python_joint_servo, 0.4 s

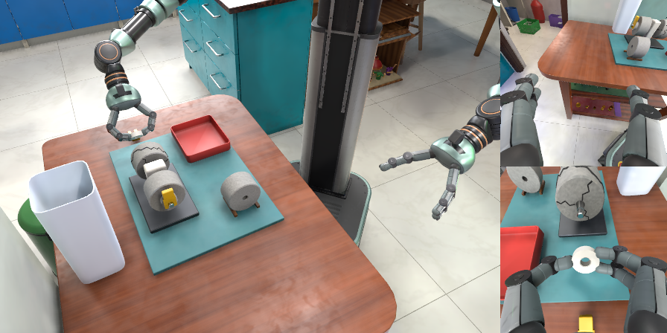R joints -7 47 77 101 -57 8, 475 -415 76, 49 57 -66, 76 -65 0, 26, tips 0 -22 129, 12 22 130, -12 21 130. L joints -27 40 106 99 -29 20, 447 274 119, 70 -56 -44, -61 -79 4, 126, tips 0 75 145, 12 -74 147, -12 -74 147. Torso joints 768. Base. Camera 1097 188 731, -66 -29 -69, -38 92 -3
right.servo_j([-0.131, 0.828, 1.339, 1.757, -0.988, 0.132])
right.gripper.move(0.026)
right.move_thumb(0.000, -0.022, 0.129)
right.move_index(0.012, 0.022, 0.130)
right.move_middle(-0.012, 0.021, 0.130)
left.servo_j([-0.473, 0.694, 1.848, 1.720, -0.500, 0.355])
left.gripper.move(0.126)
left.move_thumb(0.000, 0.075, 0.145)
left.move_index(0.012, -0.074, 0.147)
left.move_middle(-0.012, -0.074, 0.147)
torso.move(0.768)
base.move(0.000, 0.000, 0.000)

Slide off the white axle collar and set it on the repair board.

right.servo_j([-0.083, 0.819, 1.471, 1.299, -1.128, 0.494])
right.gripper.move(0.011)
right.move_thumb(0.000, -0.009, 0.123)
right.move_index(0.012, 0.011, 0.125)
right.move_middle(-0.012, 0.011, 0.125)
